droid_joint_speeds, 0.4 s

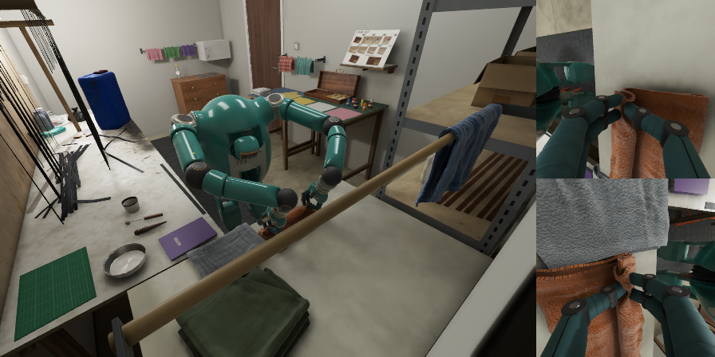R joints 83 30 -79 64 -74 97 47, 436 -90 867, -47 -3 -88, -88 -4 47, 0, tips 0 -7 143, 12 11 146, -12 10 145. L joints 82 38 -81 72 -71 94 52, 424 126 869, -47 -1 -88, 88 4 -47, 1, tips 0 6 142, 12 -11 146, -12 -13 147. Torso joints 486. Base. Camera 1040 -444 1554, -72 43 -54, 54 84 -5

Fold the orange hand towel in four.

[-0.01, 0.17, -0.04, 0.43, -0.30, -0.38, 0.24, 1.00, 0.000, 0.000, 0.000, 0.000, 0.000, 0.000, 0.000, 0.000, 0.000, -0.01, 0.16, -0.04, 0.39, -0.34, -0.38, 0.22, 1.00, 0.000, 0.000, 0.000, 0.000, 0.000, 0.000, 0.000, 0.000, 0.000, 0.000, 0.000, 0.000, 0.000]
